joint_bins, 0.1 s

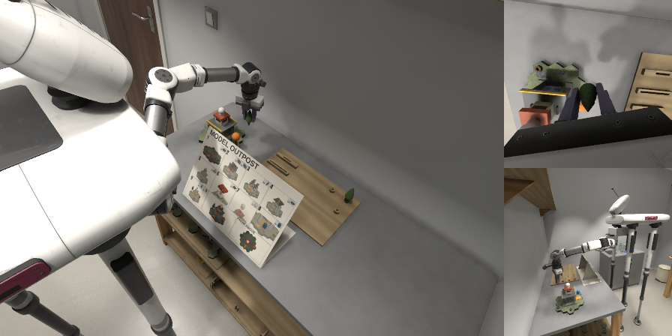R joints -58 104 108 72 72 73 -32, 827 263 137, 8 2 -100, 39 -92 2, 30. Torso joints 684. Base. Camera 105 -461 931, 49 46 -74, 74 -67 7

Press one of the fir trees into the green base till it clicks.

127 124 129 116 128 129 139 60 128 128 128 128
